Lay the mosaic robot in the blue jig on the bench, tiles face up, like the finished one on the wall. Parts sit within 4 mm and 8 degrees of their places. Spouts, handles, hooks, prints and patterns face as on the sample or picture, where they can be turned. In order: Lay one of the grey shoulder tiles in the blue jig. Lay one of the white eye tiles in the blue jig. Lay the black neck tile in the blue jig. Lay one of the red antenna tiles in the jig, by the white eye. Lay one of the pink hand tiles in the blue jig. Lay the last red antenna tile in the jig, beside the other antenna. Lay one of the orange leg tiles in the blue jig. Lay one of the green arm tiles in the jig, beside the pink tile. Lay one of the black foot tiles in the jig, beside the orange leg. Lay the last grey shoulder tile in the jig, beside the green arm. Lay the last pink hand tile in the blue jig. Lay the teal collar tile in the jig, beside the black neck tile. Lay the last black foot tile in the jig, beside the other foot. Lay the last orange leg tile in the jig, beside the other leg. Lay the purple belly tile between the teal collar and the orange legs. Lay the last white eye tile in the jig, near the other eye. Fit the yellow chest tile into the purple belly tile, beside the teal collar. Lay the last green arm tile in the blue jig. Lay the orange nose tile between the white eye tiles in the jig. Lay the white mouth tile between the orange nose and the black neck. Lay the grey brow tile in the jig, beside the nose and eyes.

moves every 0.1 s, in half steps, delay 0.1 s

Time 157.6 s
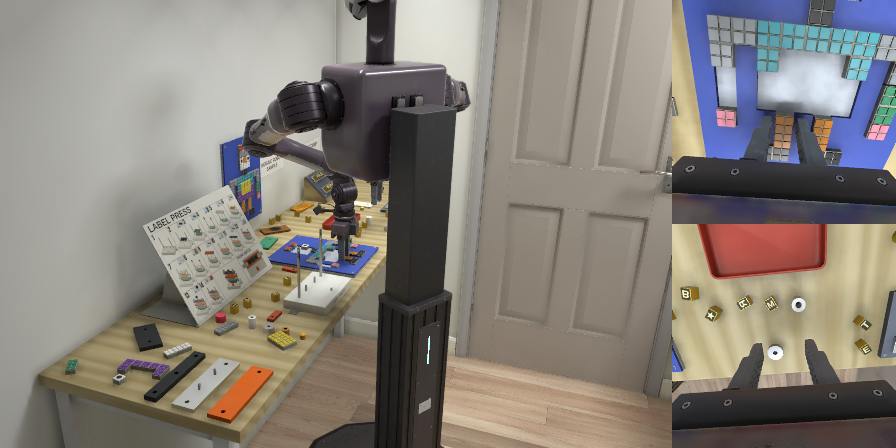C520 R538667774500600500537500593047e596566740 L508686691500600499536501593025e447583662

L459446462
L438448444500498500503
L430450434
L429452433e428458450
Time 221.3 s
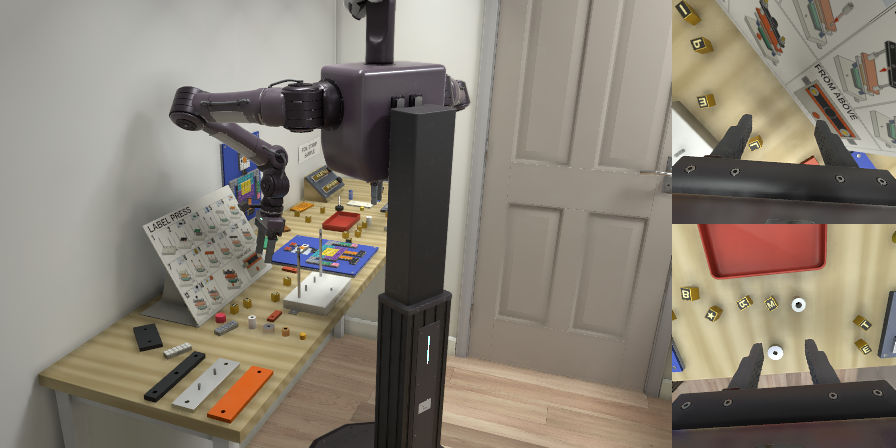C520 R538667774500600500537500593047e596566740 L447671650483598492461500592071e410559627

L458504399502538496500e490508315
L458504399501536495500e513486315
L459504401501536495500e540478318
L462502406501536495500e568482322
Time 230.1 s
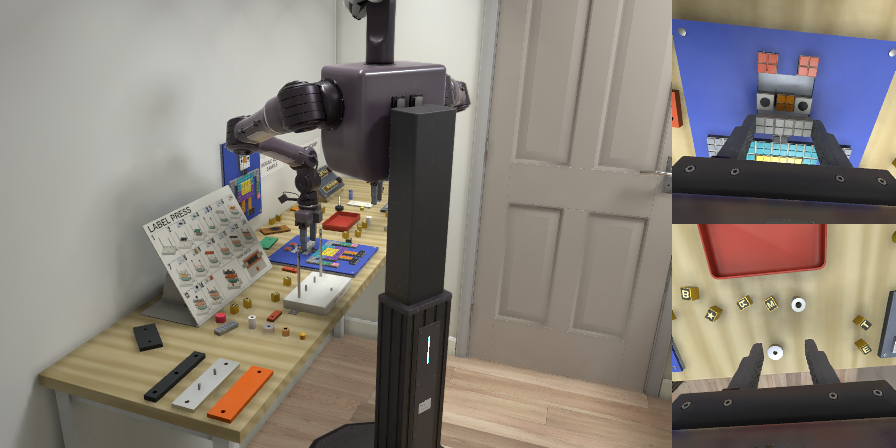C520 R538667774500600500537500593047e597566740 L479684709500600500536500593062e437582656

hold
L500500496
hold
L500504496
L498508497
L499510498
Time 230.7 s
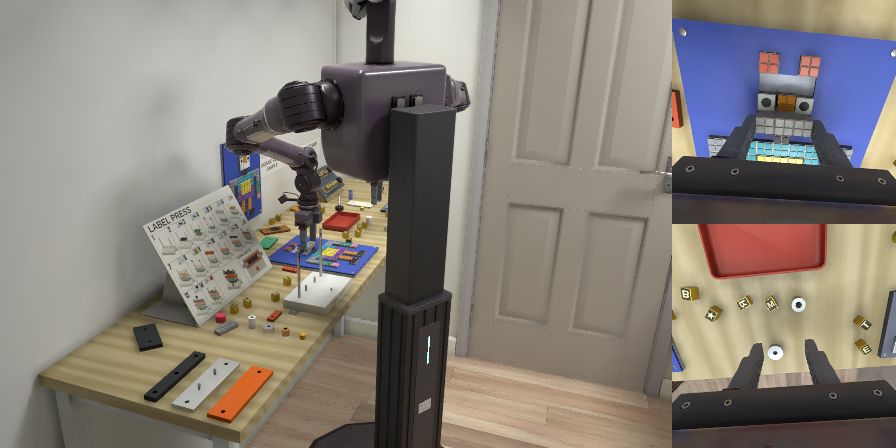C520 R538667774500600500537500593047e597566740 L478685708500600500536500593062e437582656

L501510497
L502508496
L500506496503500501500
L498504497
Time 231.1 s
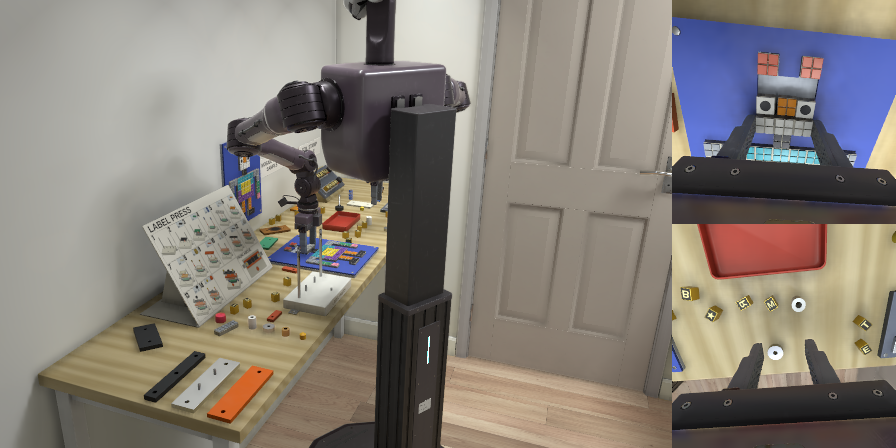C520 R538667774500600500537500593047e597566740 L478687708500600500536500593062e438583656

L498502497
L501500497
L501500497
hold
hold
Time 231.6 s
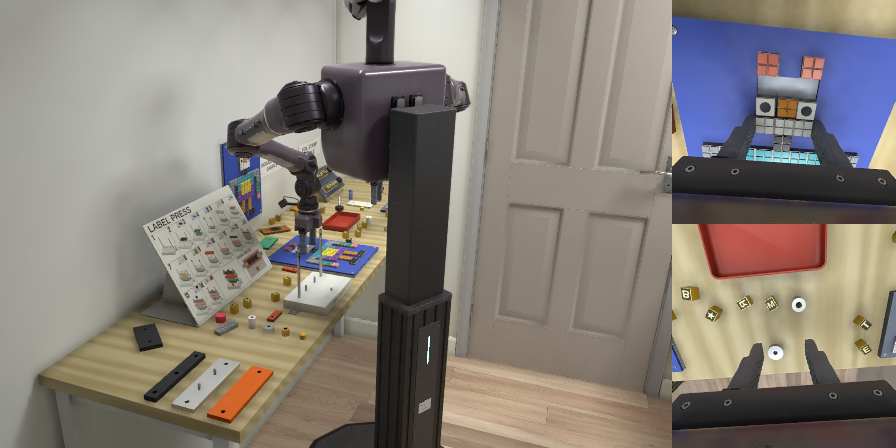C520 R538667774500600500537500593047e597566740 L478688708500600500536500593062e438584656

L501500497500500500510
L501500497500500500506
hold
hold
hold
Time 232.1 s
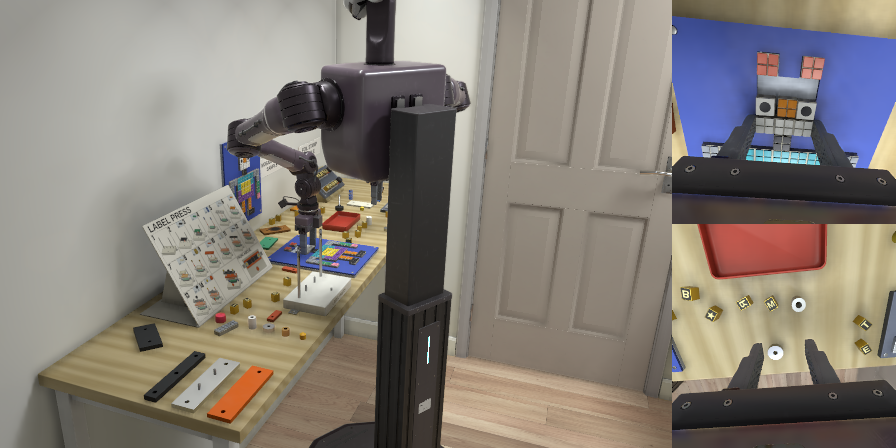C520 R538667774500600500537500593047e596566740 L478688708500600500536500593063e438584656

hold
L499486498
L498462497
L492448479500502500500
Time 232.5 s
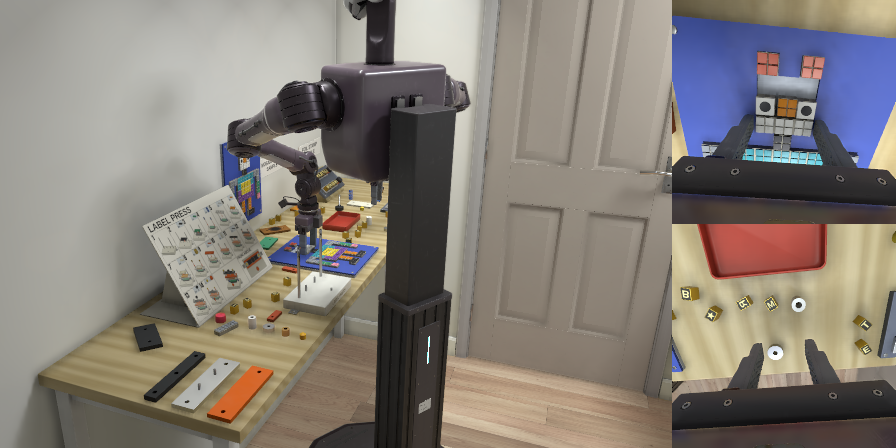C520 R538667774500600500537500593047e596566740 L479687708500600500536500593068e438584656

L483448447500504500500
L471456420500506500503
L466472404500506500500
L465486398500506500500
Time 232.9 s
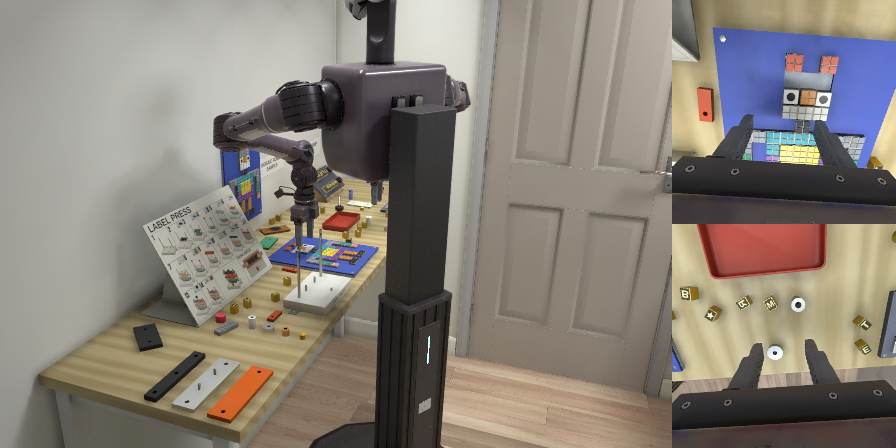C520 R538667774500600500537500593047e597566740 L475676699499600501539500592068e428578649

L463494396499508498500
L465498398499508498500
L465500398498508501500e457482421
L465500398498508501500e464482417
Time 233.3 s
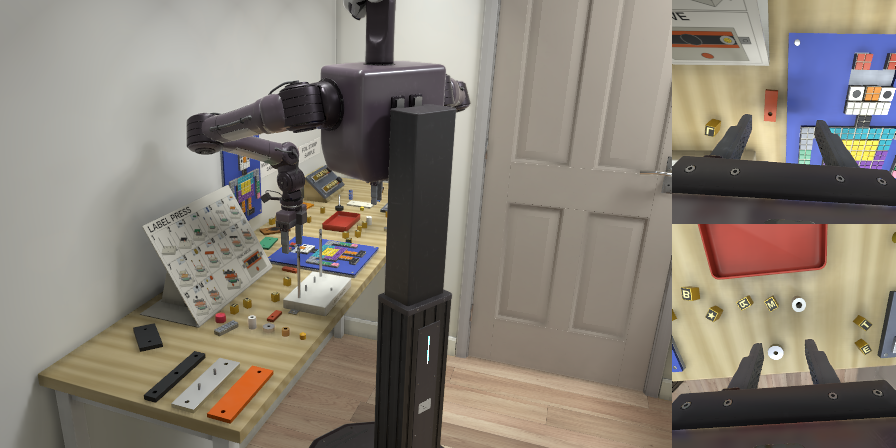C520 R538666774500600500537500593047e597566740 L467674676500600501544499590071e415576631

L463500399500506500500e470482406
L463500396500506500500e475480396
L463500396500508500500e484476391
L465500398500508500500
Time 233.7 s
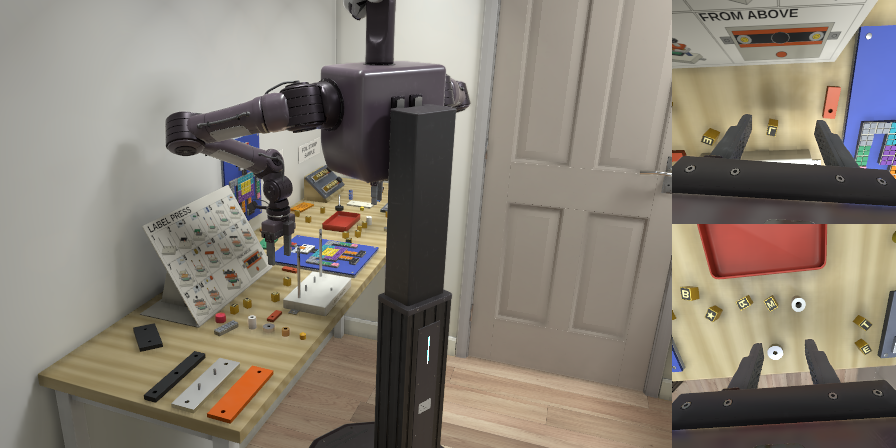C520 R538667774500600500537500593047e597566740 L459674654500600500549500587071e408572610

L463500399500508500500
L463500399500506500500
L465500398500506500500
L465500398500508500500
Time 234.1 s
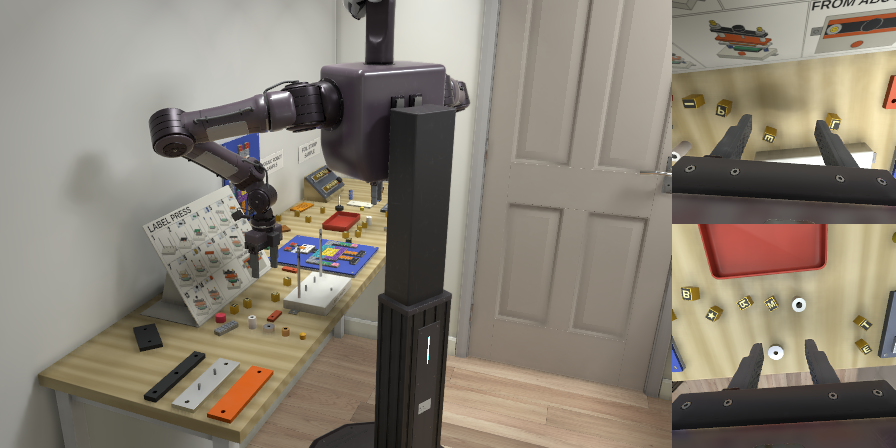C520 R538666774500600500537500593047e596566740 L450675632500600501553500585071e409565581

L465500398500508500500
L465500398500508500500
L463500399500508500500
L466506399498508501500
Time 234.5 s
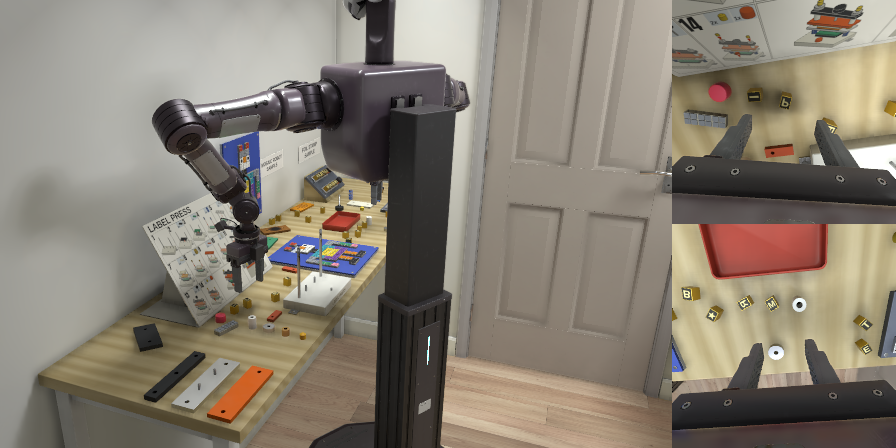C520 R538666774500600500537500593047e596566740 L442675609500600501558499581071e424556553

L465516402498508501500
L469526414500506500500
L475530431500504500500e501482502
L485524455500504500500
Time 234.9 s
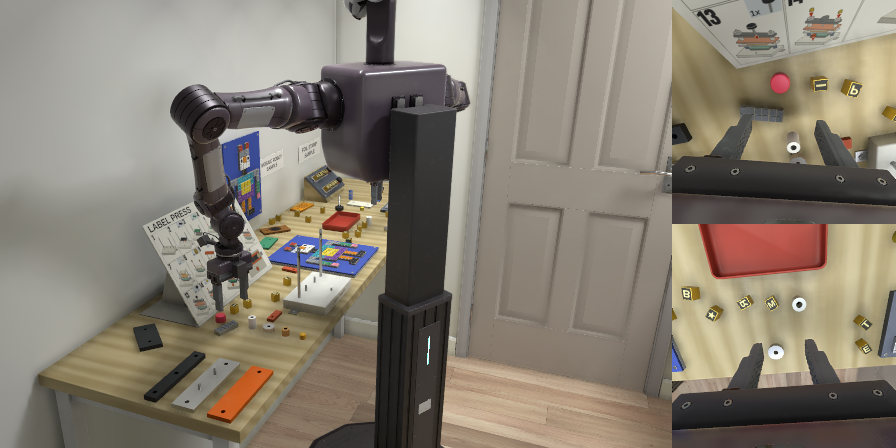C520 R538666774500600500537500593047e596566740 L435678589500600500562500578071e436548542

L495512480
hold
hold
hold
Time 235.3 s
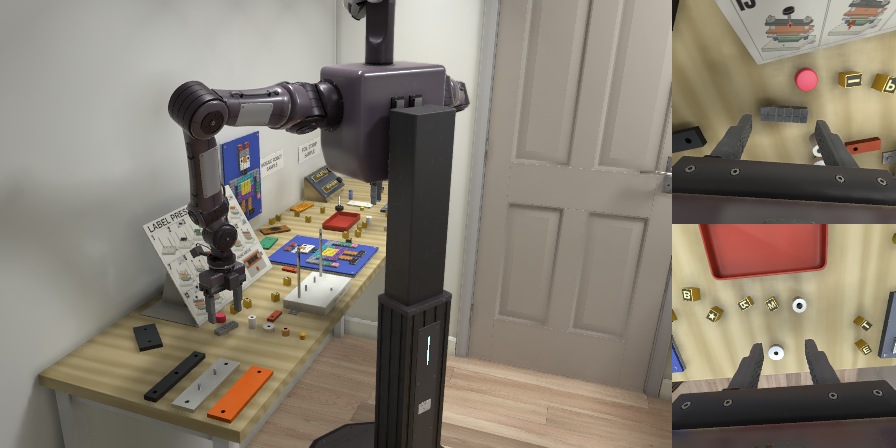C520 R538666774500600500537500593047e596566740 L432682583500600500564500577071e435547543

hold
hold
L504500502
hold
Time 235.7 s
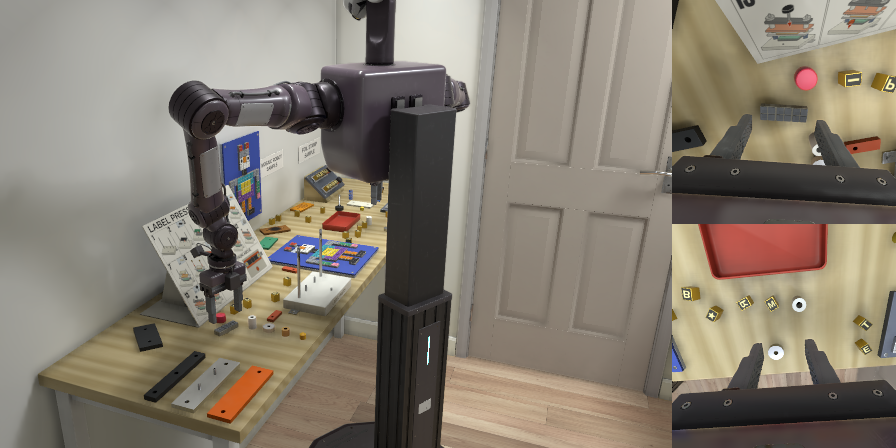C520 R538666774500600500537500593047e596566740 L433681583500600500564500577071e435547543

hold
hold
L498514497500498500500
L498528497500496500500e467514527
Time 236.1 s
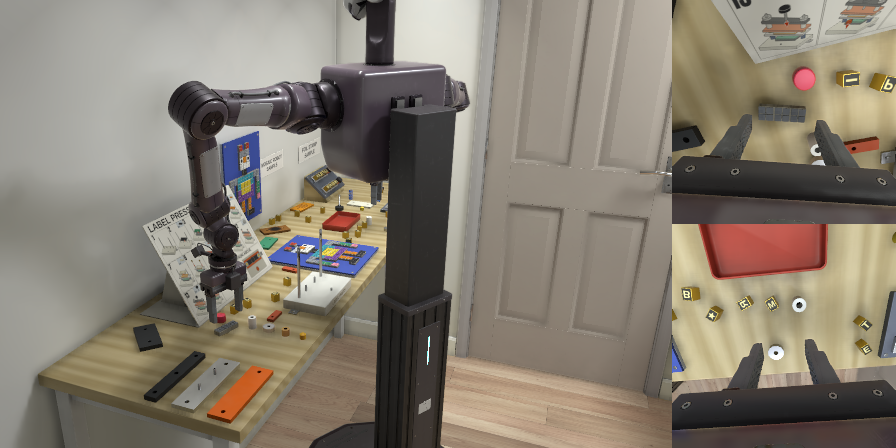C520 R538666774500600500537500593047e596566740 L433682583500600500563500577071e434547543

L498530497e467514527
L502526499e476516522
L500520500e481514518
L502514499e487510513
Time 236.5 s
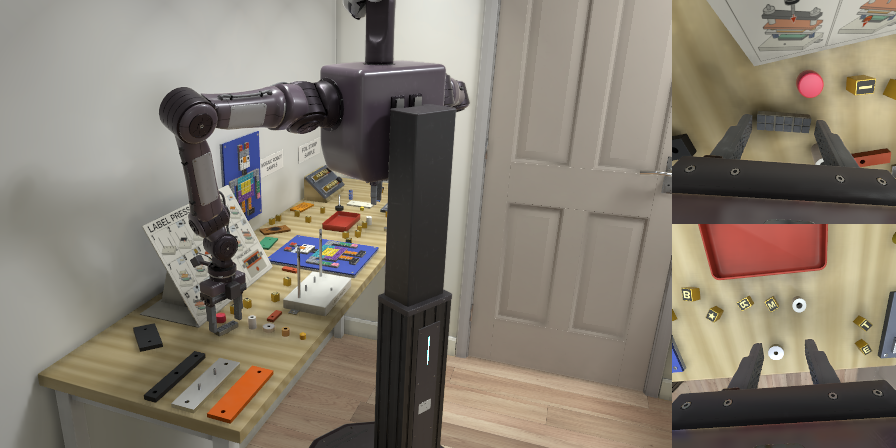C520 R538667774500600500537500593047e596566740 L432688583500600500562500578071e428550548

L502506499e494506506
Le496502505
L502500499
L502500499501500502483
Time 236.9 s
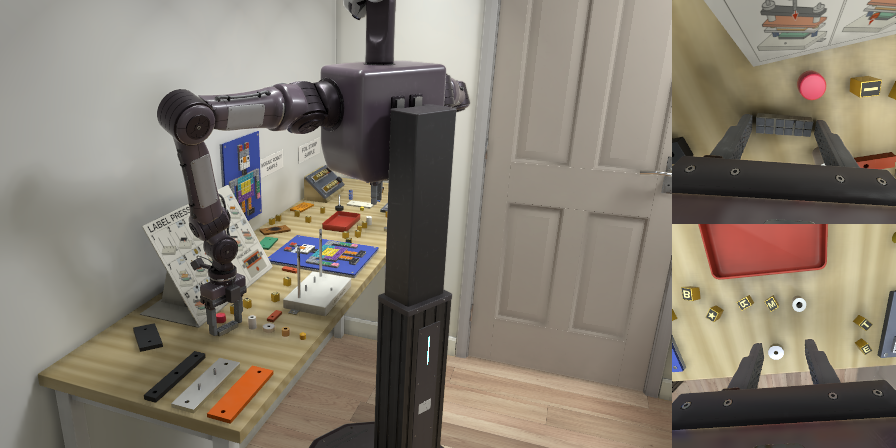C520 R538666774500600500537500593047e596566740 L432690583500600500562500578071e426551550

hold
hold
hold
hold
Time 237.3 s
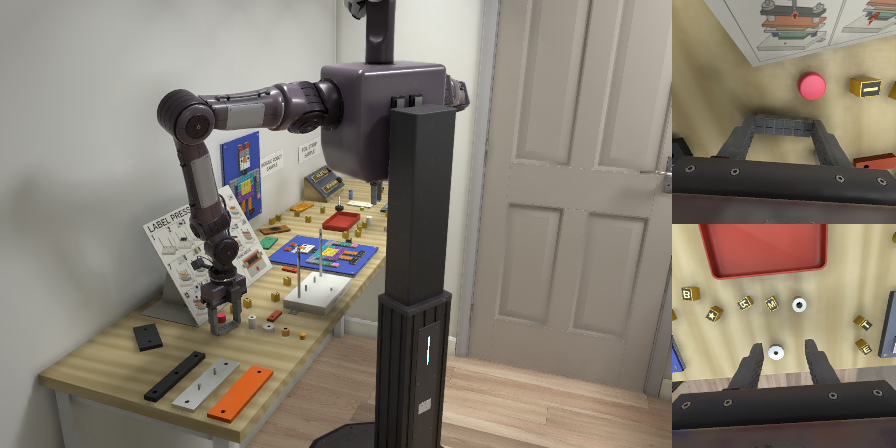C520 R538666774500600500537500593047e596566740 L432690583500600500562500578063e426551550

hold
L502498499500498500491
hold
L502500499500500500500
L502500499
hold
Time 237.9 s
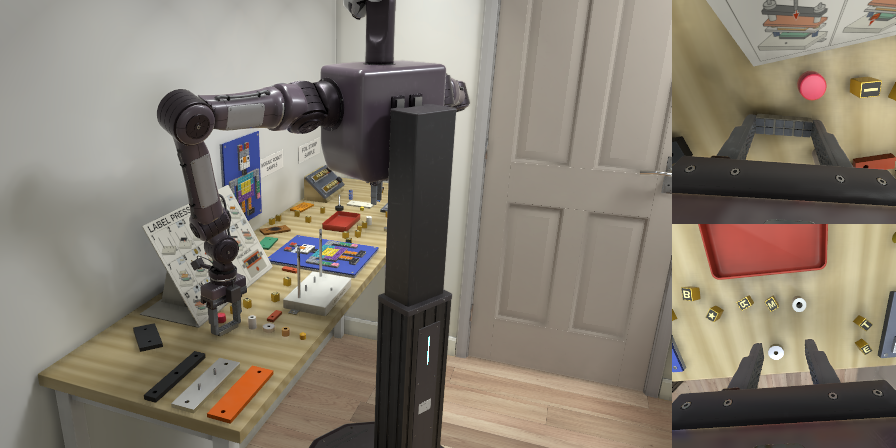C520 R538666774500600500537500593047e596566740 L433690583500600500562500579062e426551550

L502494499
L502468499
L503440505
L511432531500498500500
L520440560500496500500
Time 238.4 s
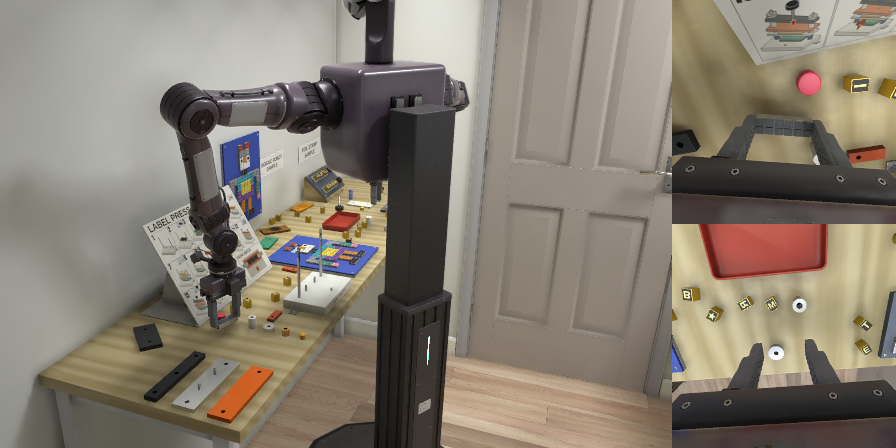C520 R538666774500600500537500593047e596566740 L433683583500600500562500579062e430546546

L524458583500494500500
L526476598500494500500
L528490605500494500500
L529496606500494500500
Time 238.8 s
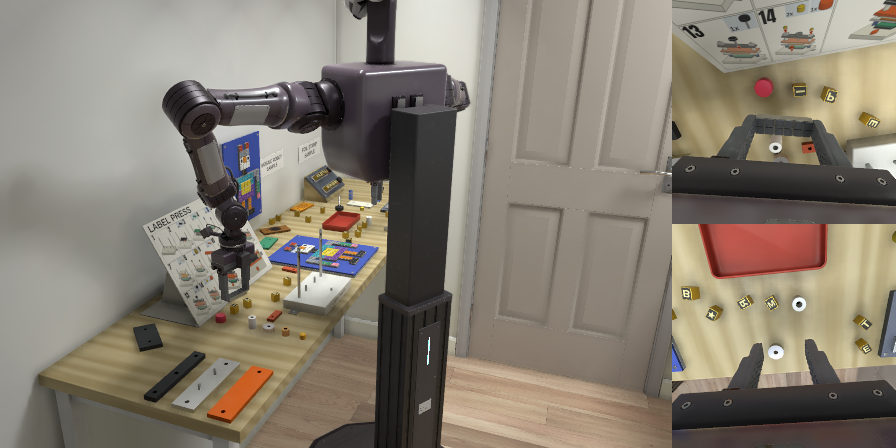C520 R538666774500600500537500593047e596566740 L438673600500600501559500581062e428549548

L530498605500494500500
L531498603500492500500
L531498603500492500500e449560614
L532500604500492500500
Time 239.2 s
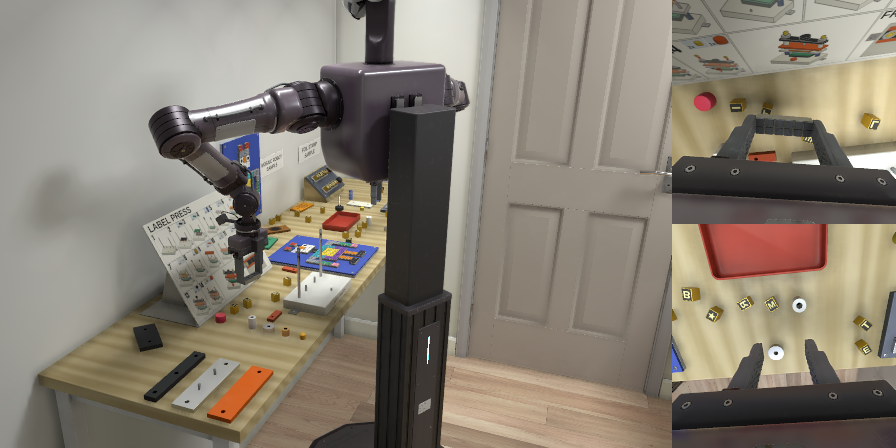C520 R538666774500600500537500593047e596566740 L444673624500600500555500584062e415564566

L530500605500492500500
L532500604500494500500
L531498603500494500500
L531498603500492500500
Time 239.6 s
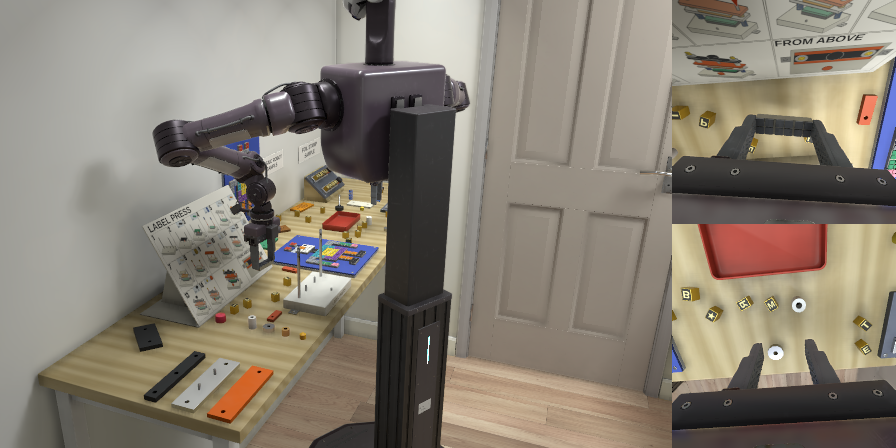C520 R538666774500600500537500593047e596566740 L450673648500600500550500586062e409574593

L529498604503492501500
L529498604503494501500e523514609
L531500603500494500500e527494615
L531500603500494500500e534492608
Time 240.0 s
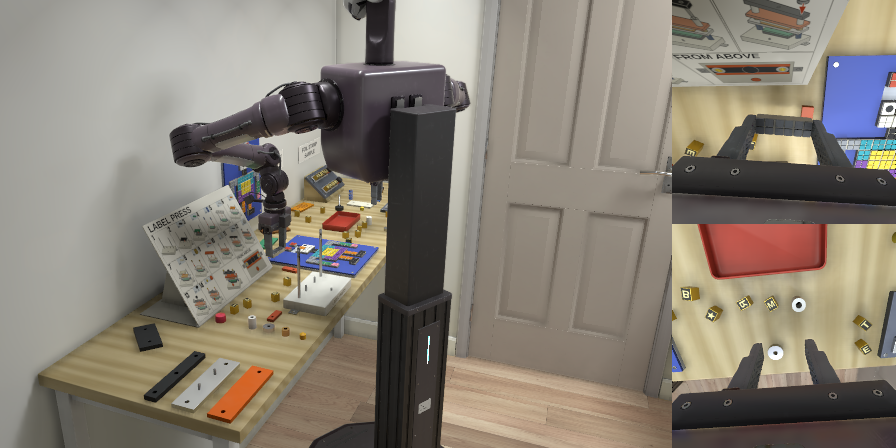C520 R538666774500600500537500593047e596566740 L458673674499600500545500589062e414579624

L527500600502494499500e539496593
L528502593502494499500e544490590
L524506583501494502500e548490581
L522510575501494502500
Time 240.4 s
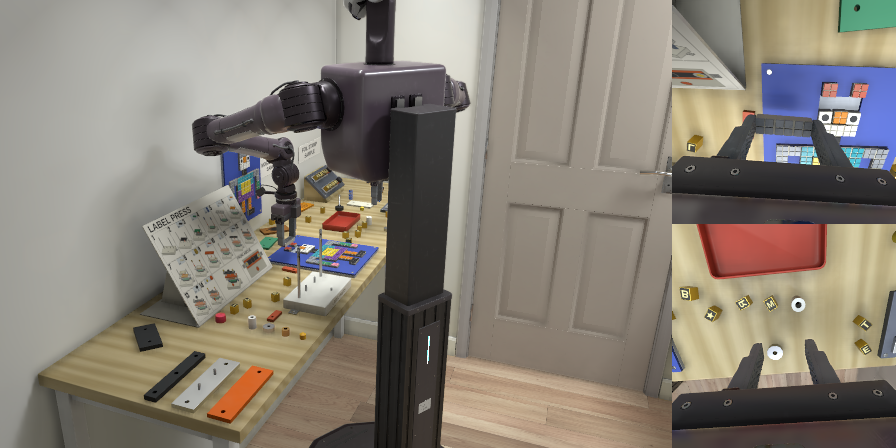C520 R538667774500600500537500593047e597566740 L463674694500600500541500591062e421578640

L516518562
L514524550502496499500
L509528534
L506530522
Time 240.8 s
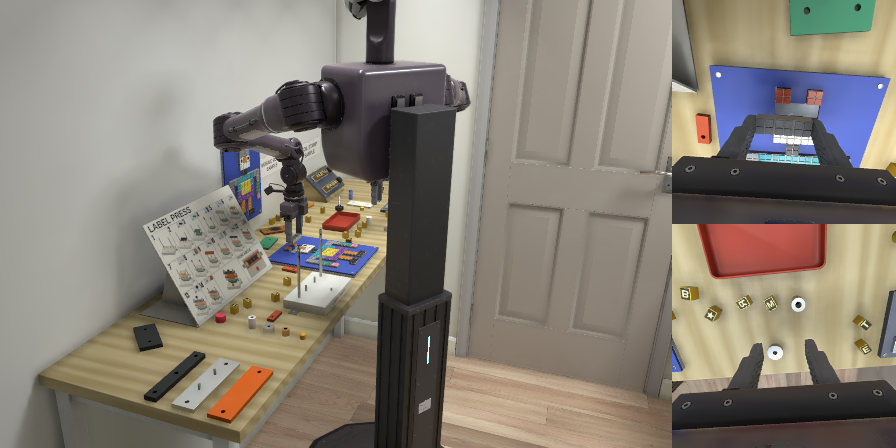C520 R538667774500600500537500593047e597566740 L467678709499600500537500593062e431579652

L503526510
L500520500
L501510497
L500502496
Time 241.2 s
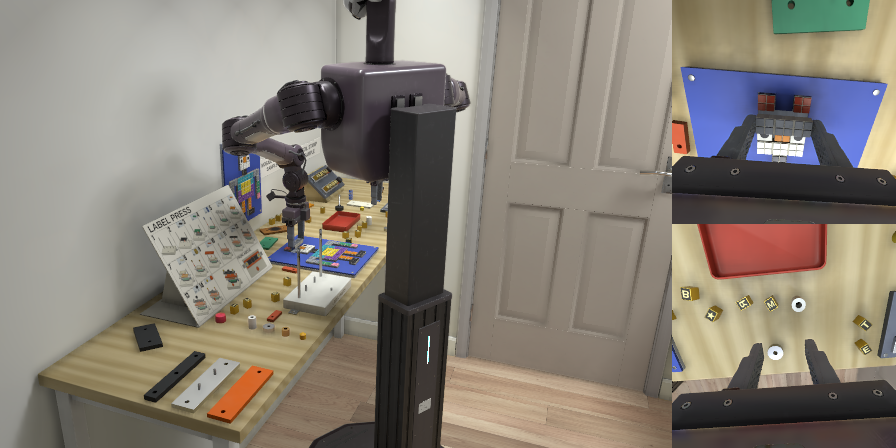C520 R538667774500600500537500593047e596566740 L468684713499600500537500593062e435582654

hold
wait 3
L498498497
L497498495
hold
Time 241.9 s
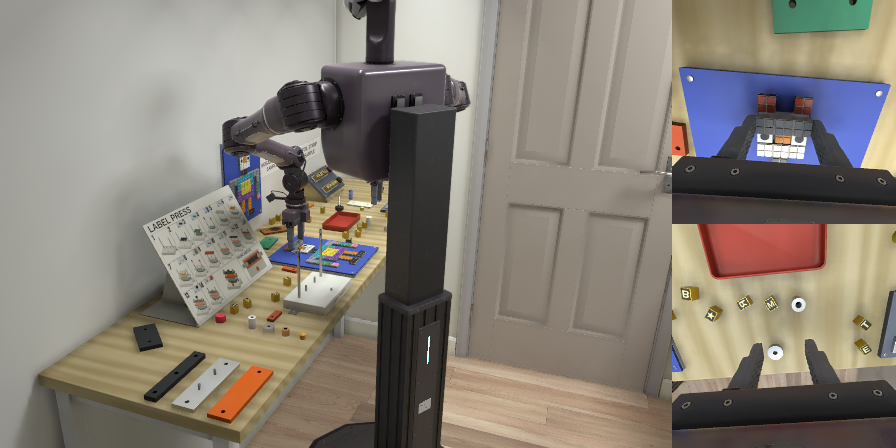C520 R538667774500600500537500593047e596566740 L468684712499600500537500593062e435583654

hold
hold
L501498497500498500500
L502500499
L501504497
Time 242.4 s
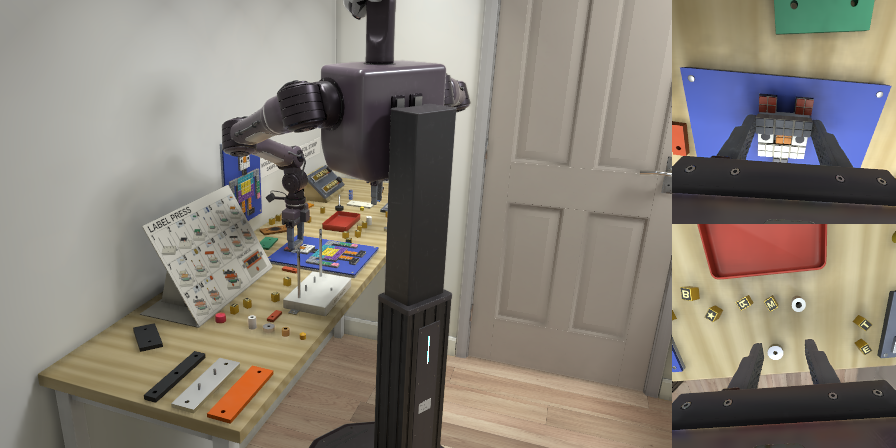C520 R538667774500600500537500593047e596566740 L468684712499600500536500593062e435583654

L501506497
L501508497
L501508497
L500506496
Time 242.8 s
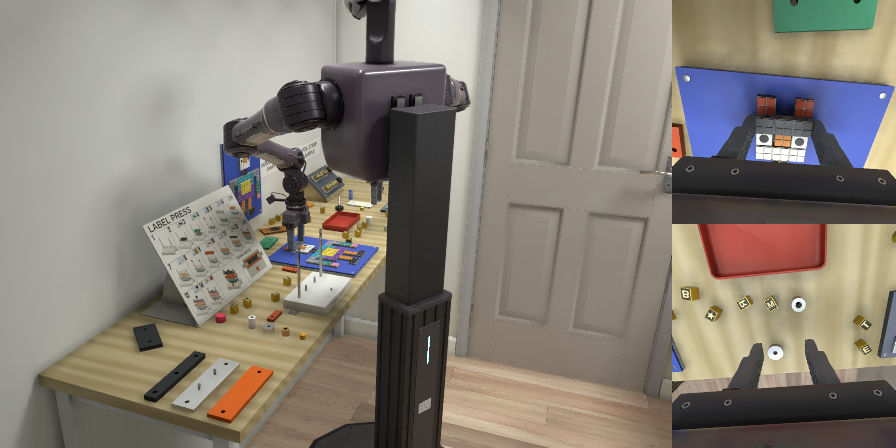C520 R538667774500600500537500593047e596566740 L468686712500600500536500593062e436583654

L500506496
L500506496
L501504497
hold
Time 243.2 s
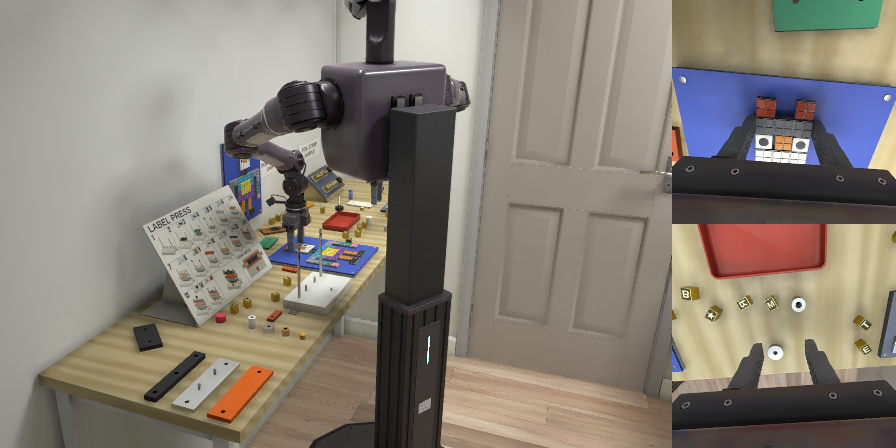C520 R538667774500600500537500593047e596566740 L468688712499600500536500593062e437584654

hold
hold
L500498496500500500510
L500498496500500500506
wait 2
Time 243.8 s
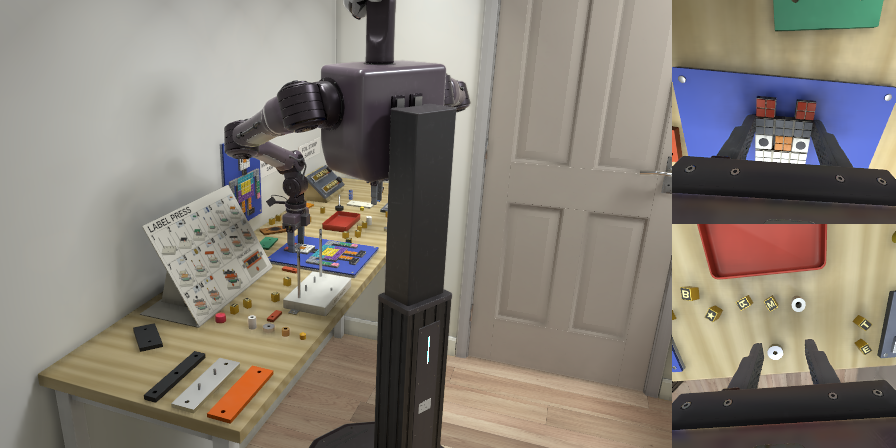C520 R538667774500600500537500593047e596566740 L468688712499600500536500593065e436584654

hold
hold
L499486498
L499464498
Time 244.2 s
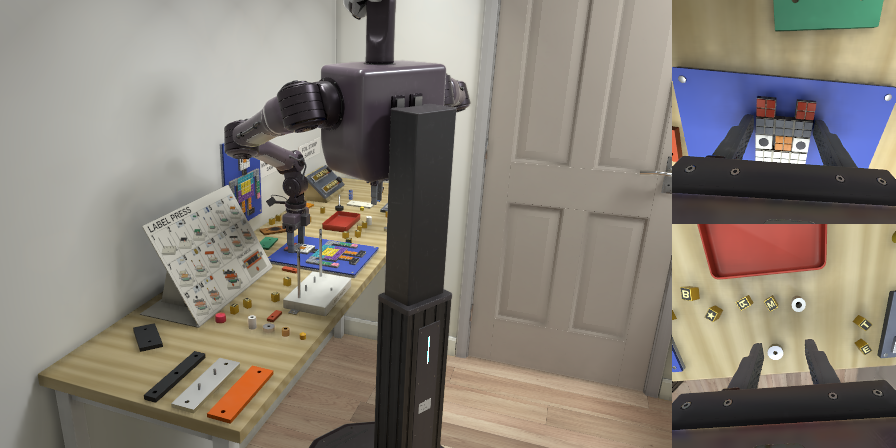C520 R538667774500600500537500593047e596566740 L468687712499600500536500593068e436584654

L501440497
L502416496
L502402496500500500531e478442506
L502396496e479414512
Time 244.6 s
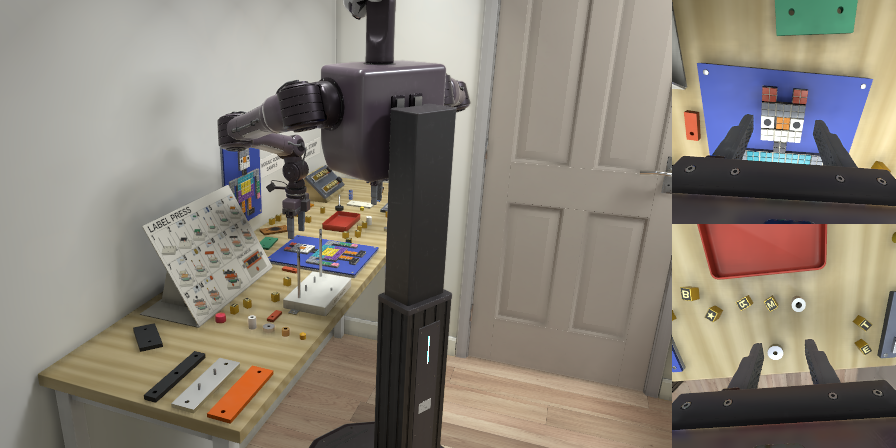C520 R538667774500600500537500593047e596566740 L469673712499600501536500593068e433579653

L504394495e489400516
L504392495e495398515
L504394495e500392507
L503396493499500498500e508392502
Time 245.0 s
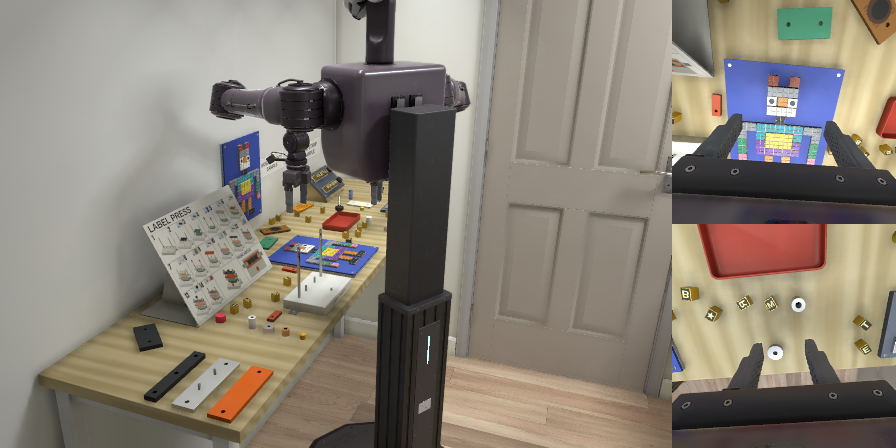C520 R538667774500600500537500593047e597566740 L469650712499600501536500593099e429558656

L502404496e511398496
L503422493e516420495
L502446496e511452496
L501476497
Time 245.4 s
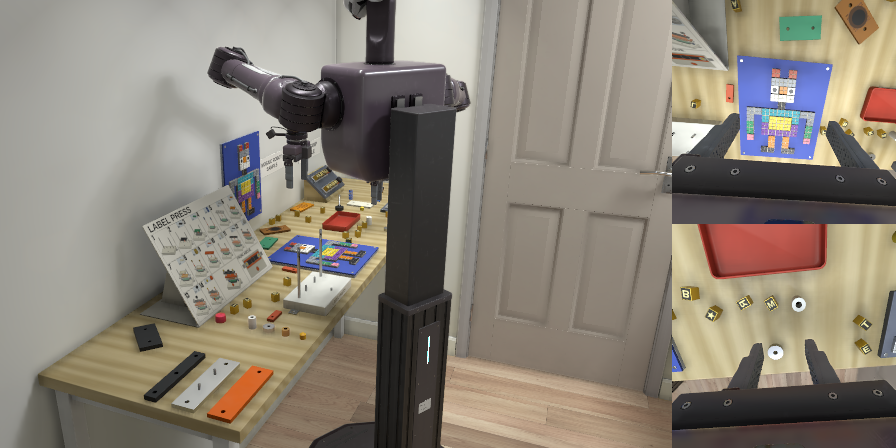C520 R538666774500600500537500593047e596566740 L470630712500600501536500593099e430536654

hold
hold
hold
hold
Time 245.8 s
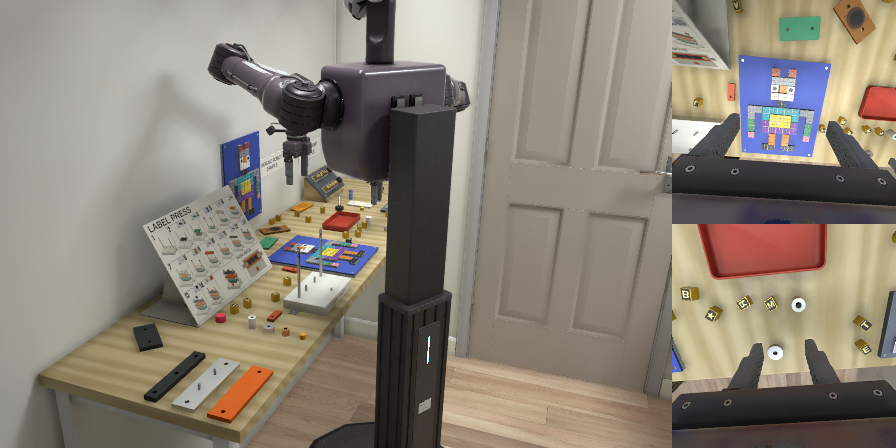C520 R538667774500600500537500593047e596566740 L470629712500600500536500593099e430534654

hold
hold
hold
L500500496
hold
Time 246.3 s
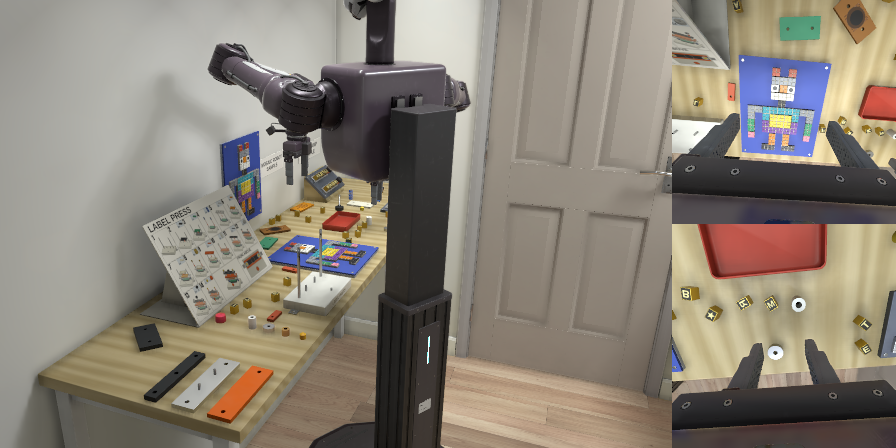C520 R538667774500600500537500593047e597566740 L470629712500600500536500593099e430534654

hold
hold
hold
hold
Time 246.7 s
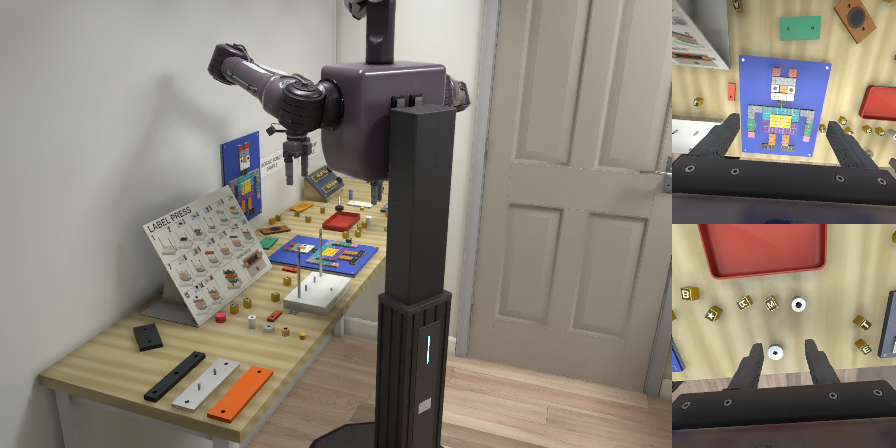C520 R538667774500600500537500593047e597566740 L470629712500600500536500593099e430534654

done
